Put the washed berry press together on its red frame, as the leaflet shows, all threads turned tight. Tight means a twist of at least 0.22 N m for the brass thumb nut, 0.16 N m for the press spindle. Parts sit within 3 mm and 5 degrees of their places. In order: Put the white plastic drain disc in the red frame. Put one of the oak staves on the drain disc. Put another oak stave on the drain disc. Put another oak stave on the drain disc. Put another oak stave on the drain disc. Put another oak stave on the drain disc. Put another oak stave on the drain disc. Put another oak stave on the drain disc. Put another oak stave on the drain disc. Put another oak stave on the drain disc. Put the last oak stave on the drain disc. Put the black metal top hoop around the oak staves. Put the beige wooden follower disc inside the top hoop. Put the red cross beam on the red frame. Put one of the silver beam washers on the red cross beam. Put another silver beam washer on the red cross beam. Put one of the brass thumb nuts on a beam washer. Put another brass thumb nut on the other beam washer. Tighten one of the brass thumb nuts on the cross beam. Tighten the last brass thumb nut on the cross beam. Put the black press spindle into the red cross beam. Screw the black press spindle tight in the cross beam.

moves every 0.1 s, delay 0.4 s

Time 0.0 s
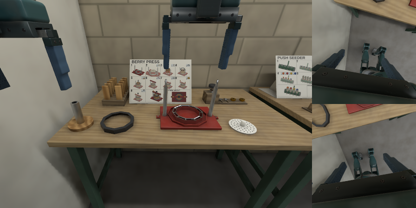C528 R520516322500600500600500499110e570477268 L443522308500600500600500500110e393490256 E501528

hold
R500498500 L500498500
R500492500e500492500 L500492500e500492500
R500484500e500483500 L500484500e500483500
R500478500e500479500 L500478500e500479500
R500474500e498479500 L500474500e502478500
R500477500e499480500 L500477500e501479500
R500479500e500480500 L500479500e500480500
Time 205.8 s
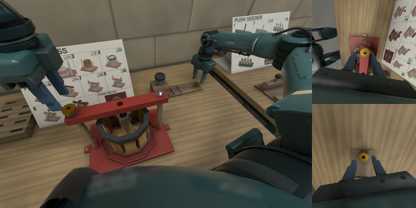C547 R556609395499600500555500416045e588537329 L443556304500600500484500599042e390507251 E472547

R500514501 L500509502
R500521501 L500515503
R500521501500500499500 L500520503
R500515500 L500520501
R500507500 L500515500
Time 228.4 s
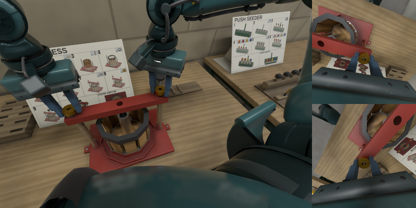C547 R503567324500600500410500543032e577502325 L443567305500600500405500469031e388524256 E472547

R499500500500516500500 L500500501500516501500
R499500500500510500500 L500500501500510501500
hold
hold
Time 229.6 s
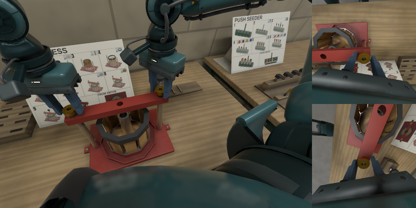C547 R502567324500600500418500557040e577500324 L443567305500600500401500486041e388525256 E472547

R500500500500445500500 L501500500500445500500e501491498
R500501500500445500500 L500500500500445500500
R500500500500445500500e500506503 L499500500500445501500
R500500500500445500500 L500500500500445500500
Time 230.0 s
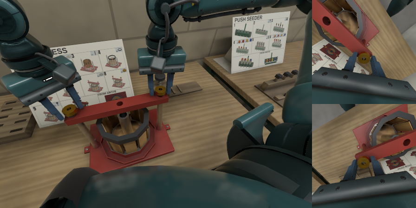C547 R502567324500600500403500476040e578504326 L443567305500600500445500416041e388523256 E472547

R500500500500445500500 L501500500500445500500
R500500500500445500500e500507502 L500500499500445500500e500491497
R500500500500446500500 L500500500500445500500
R500500499500445500500 L500500500500445500500
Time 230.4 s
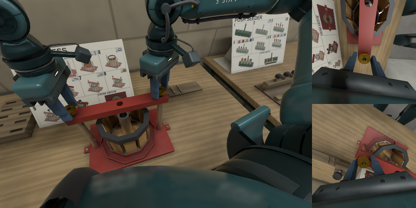C547 R502567324500600500454500411040e578508328 L443567305500600500526500404041e388519255 E472547

R500500500499445500500e500506502 L500500500500445500500e502489497
R500500500499445500500 L500500500500445500500
R500500499500445500500 L500499500500445500500
R500500500500445500500e500505502 L500500500500445500500
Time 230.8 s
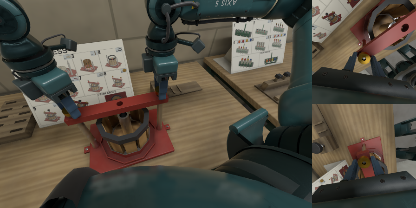C547 R502567324500600500535500406040e578512329 L443567305500600500590500456041e389516254 E472547

R500500500500445500500 L500500500500445501500
R500500500500445500500 L500500500500445500500e504487497
R500500500500445500500 L500500500501445500500
R500500500500445500500e501506502 L500500500501445500500
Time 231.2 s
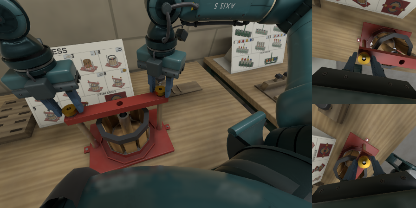C547 R502567324500600499594500465040e577515330 L443567305500600500592500538041e390511253 E472547

R501501500500445500500 L500500500500445500500
R501500500500449500500 L500499500500449500500
R500500500500468500500e500501500 L500500500500468500500
hold
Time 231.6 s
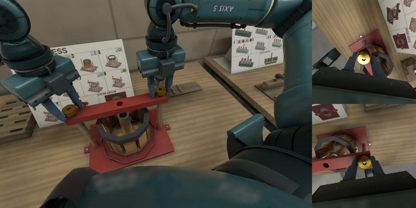C547 R502567324500600500588500547040e577518331 L443567305500600500532500595041e391506251 E472547

hold
L500500500500500500500
hold
L500500500
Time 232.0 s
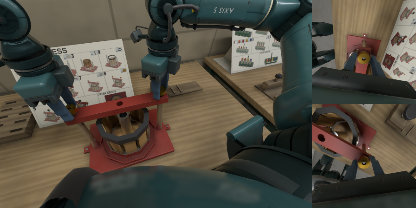C547 R503567324500600500546500589040e577519332 L443567305500600500473500596041e392503251 E472547

R500500500500500500479 L500500500500501500478
R500500500500501500500
R500500500500505500500 L500500500500505500500
R500500500499524500500 L500500501500525500500e499502501
R500500500500545500500 L500500501500545500500
R500500499500553500500 L500500501500553500500
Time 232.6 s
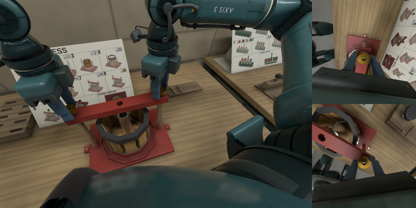C547 R503567324500600500547500588040e577519332 L443567305500600500473500596039e392503251 E472547

R499500499500552500500e501494498 L500500500500552500500e496510502
R499500499500539500500 L500500500500539500500
R499500499500525500500 L500500500500525500500
R499500499500519500500 L500500500500519500500
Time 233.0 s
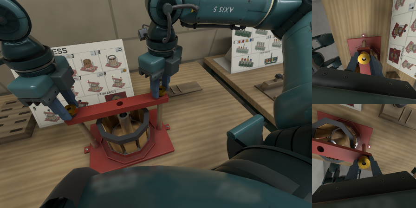C547 R503567324500600500575500566033e577518332 L443567305500600500510500600033e392505251 E472547

R499500499500518500500 L500500500500518500500
R499500499500518500500 L500500500500518500500
R499500499500521500500e500495499 L500500500500521500500
R499500499500533500500 L500500500500534500500
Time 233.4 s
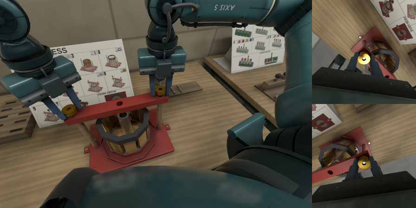C547 R503567324500600500599500511033e577516331 L443567305500600500565500576033e390508252 E472547

R499500499500547500500 L500500500499547500500e498507502
R499500499500553500500 L500500500499553500500
R498500499500554500500e499493498 L500500500499555500500
R498500499500555500500 L500500500500555500500e499507502
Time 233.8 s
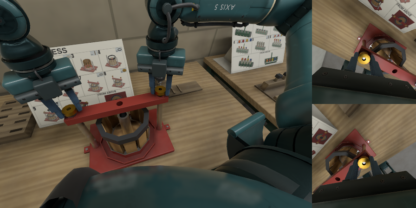C547 R503567324500600500598500481033e578516330 L443567305500600500584500554033e390510252 E472547

R498500500500555500500 L500500500500554500500
R498500500500554500500e499491497 L500500500500554500500
R498500500500554500500 L500500500499555500500
R498500500500555500500 L500500500499555500500e500507503
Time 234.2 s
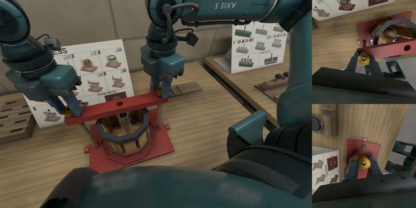C547 R503567324500600500557500418033e578513330 L443568305500600500598500479033e389514253 E472547

R498500500500555500500 L500500500499555500500
R498500500500555500500e499492497 L500500500499555500500
R498500501500555500500 L500500500499555500500e500506502
R498500501500554500500 L499500500499554500500
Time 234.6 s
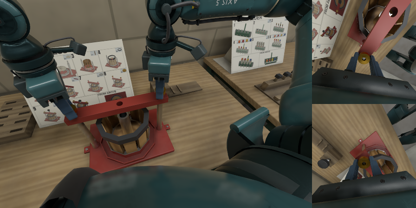C547 R503567324500600499477500403033e578510328 L443568305500600500550500413033e388518255 E472547

R498500501500552500500e499490496 L499500500499552500500
R499500501500539500500 L499500500499539500500
R499500501500525500500 L500500501499525500500
R499500501500520500500 L500500501499519500500
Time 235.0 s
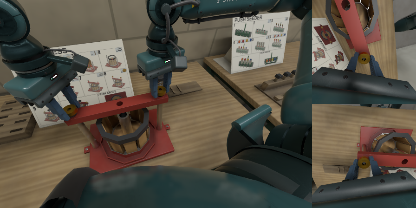C547 R503567324500600499412500452033e578507327 L443568305500600501468500405033e388521255 E472547

R499500501500518500500 L499500501499518500500e500499500
R499500501500518500500 L499500500499518500500
R499500501500521500500 L499500501500521501500
R499500501500533500500e498492496 L499500501500534501500
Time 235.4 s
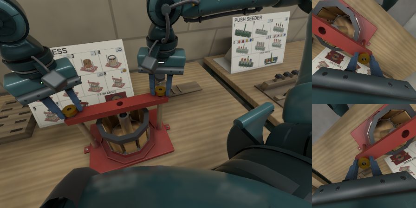C547 R503568324500600499401500511033e578504326 L443568305500600500420500440033e388524256 E472547

R499500501500543499500 L500500501500543501500
R499500501500530499500 L500500501500529501500
R499500500500511500500 L500500501500510501500
L500500501500502501500
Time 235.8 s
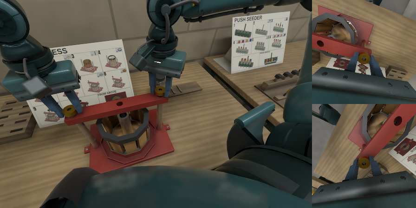C547 R503568324500600499408500540033e578503325 L443568305500600500406500466033e388525256 E472547

hold
R499500500500499500510 L500500501500500500510
R499500500500498500507 L500500501500499500507
R499500500500494500500 L499500500500494501500
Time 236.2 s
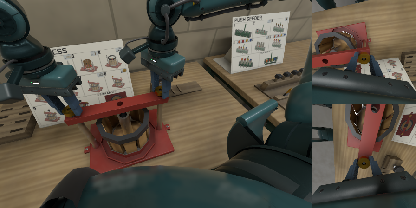C547 R503568324500600499433500574033e577500324 L443568305500600500400500508033e388527257 E472547

R500500501500475500500 L500500500500475501500e501492499
R501500501500455500500 L501500500500455500500
R501500500500446500500e501508504 L500500500500446500500
R500500500500445500500 L500500500500445500500
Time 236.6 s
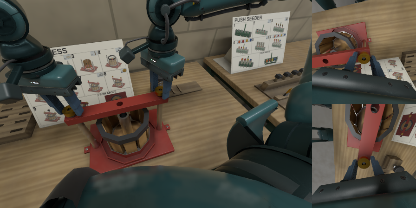C547 R502568324500600499433500574042e577500324 L443568305501600500400501508040e388527256 E472547

R499500500500445500500 L500500499500445500500
R500501500500445500500 L500500500500445500500
R500500500500445500500e501507503 L500500500500445500500e501491498
R500500500500445501500 L500500500500445500500
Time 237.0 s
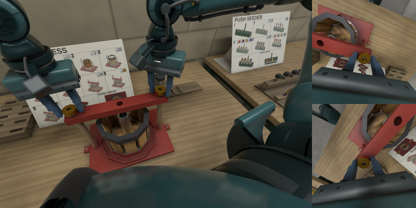C547 R503567324500600499403500525040e577503325 L443568305500600500412500452040e388524256 E472547

R500500500500445501500 L500499500500445501500
R500500500500445500500e500506503 L500500500500445500500e501491498
R500500500500445500500 L500500500500445500500
R499500500500445500500 L499500499500445500500
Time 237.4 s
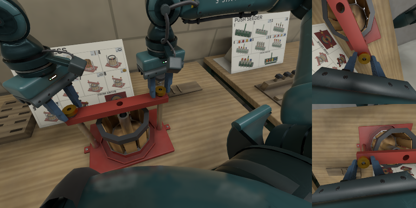C547 R502567324500600499417500444040e577507327 L443568305500600500478500402040e388521255 E472547

R500500500500445500500e500507503 L500500500500445500500
R500500500500445501500 L500500500500445500500
R500500499500445501500e501505501 L500500500500444500500e502489497
R500500500500445500500 L500500500500444500500
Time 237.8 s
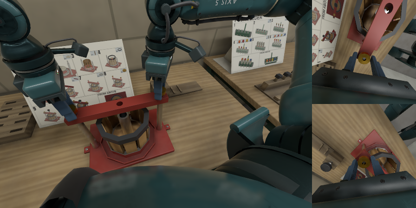C547 R502567324500600499488499401040e578511329 L443568305500600500559500419040e388517254 E472547

R500500500500445500500 L500500500500445500500
R500500500500445500500e500505502 L500500500500446500500e503489498
R500500500500445500500 L500500500500445501500
R501500500500445500500 L501499500501445501500
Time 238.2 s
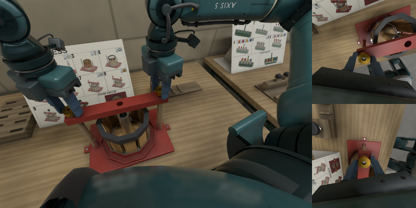C547 R502567324500600499566500425040e578514330 L443568305500600500600500491040e389514253 E472547

R501501500500445500500e500505501 L500500501501445500500
R500500500500445500500 L500500500500445500500e504488496
R500500500500445500500 L500500500500445500500
R500500500500449500500 L500500500501449500500
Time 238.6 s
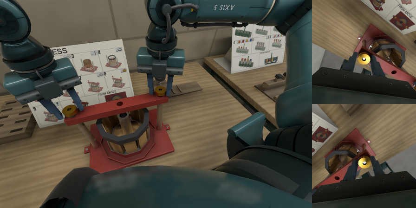C547 R502568324500600499600500500040e577516331 L443568305500600499573501569040e390509252 E472547

R500500500500469500500 L500500500500468500500
R500500500500489500500 L500500500500489500500
L500500500
hold
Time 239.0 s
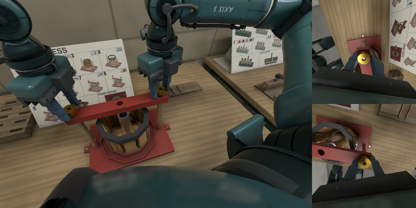C547 R502567324500600499566500575040e577519332 L443567305499600500497500600040e392504251 E472547

R500500500500501500479 L500500500500501500479
hold
R500500500500506500500 L500500500500506500500
R500500500500525500500e501495499 L500500501500525500500e498503501
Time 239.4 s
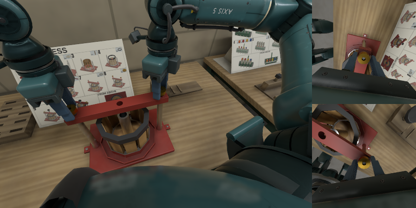C547 R503567324500600499542501591040e577520332 L443567305500600500469500595040e393503251 E472547

R500500499500545500500 L500500500500545500500
R500500499500553500500 L500500500500553500500
R499500499500554500500e500493498 L500500501500555499500e496511502
R499500499500555500500 L500500501500555499500
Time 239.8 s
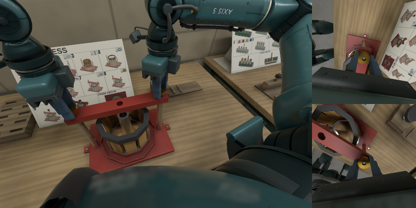C547 R503567324500600499546500589032e577520332 L443567305500600500473500596031e392503251 E472547

R499500499500555500500 L500500501499555500500
R499500499500555500500e500492498 L500500501499555500500e498510503
R499500499500555500500 L500500501499555500500
R498500499500555500500 L500500501499555500500
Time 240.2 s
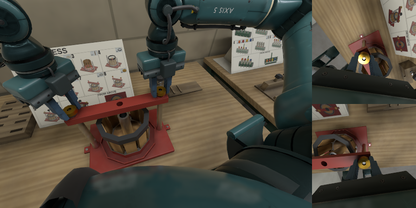C547 R503568324500600500594500534032e578518331 L443568305499600500546500589031e391507252 E472547

R498500499499554500500e499492498 L500500500499555500500e499508503
R498500499500554501500 L500500501499554500500
R499500500500555500500 L500500501499554500500
R499500500500555500500e500492497 L500500501499555500500e500507503
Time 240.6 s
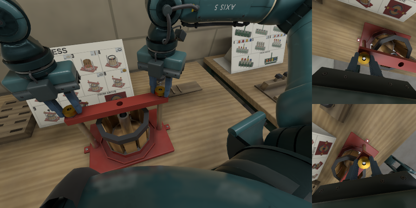C547 R503568324500600500587500451032e578515330 L443568305500600501597500525031e389512253 E472547

R499500500500555500500 L500500500499555500500
R499500500500555500500 L500500500499555500500
R499500500500552500500e499491497 L500500500499553500500e501506502
R499500500500539500500 L500500500499539501500
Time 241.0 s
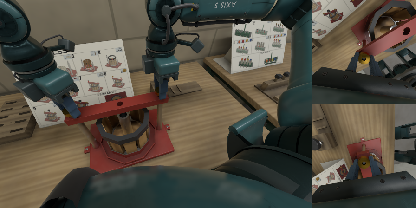C547 R503568324500600499522499403031e578512329 L443568305500600500583500444031e388517254 E472547

R499500500500526500500 L500500500499525501500
R499500500500519500500 L500500501499520500500
R499500500500518500500 L500500500499518500500
R499500500500518500500 L500500500500518500500
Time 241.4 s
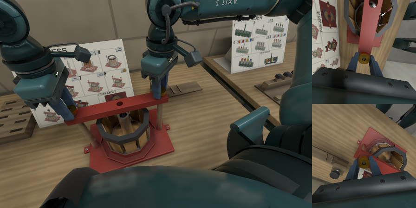C547 R503568324500600499443499418031e578509328 L443568305500600500515500401031e388520255 E472547

R499500500500520500500 L500500500499521500500
R499500500500534500500e498492497 L500500500499533500500e501502502
R499500500500546500500 L500500500499545500500
R499500500500540500500 L500500500499540500500
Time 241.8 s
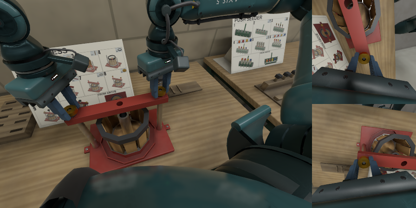C547 R503568324500600499419499442031e578508327 L443568305500600500481500402031e388521255 E472547

R499500500500529500500 L500500500500530500500
R499500500500524500500 L500500500500525500500
R499500500500523500500e497493497 L500500500499523500500e501499501
R499500500500524500500 L500500500499523501500
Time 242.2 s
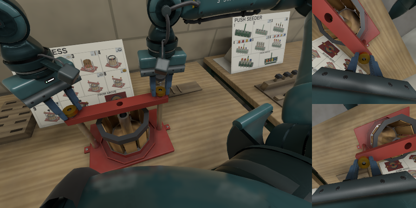C547 R503568324500600499401500489031e578505326 L443568305500600500436500423031e388523256 E472547

R499500500500523500500 L500500500500523501500
R499500500500516500500 L500500500500517500500
R498500500500510500500 L500500500500511501500
R500500500500499500500 L500500500500499500500
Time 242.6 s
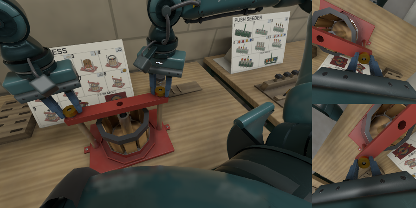C547 R503568324500600500404500529031e578503325 L443568305500600500410500456031e388525256 E472547

hold
hold
hold
hold
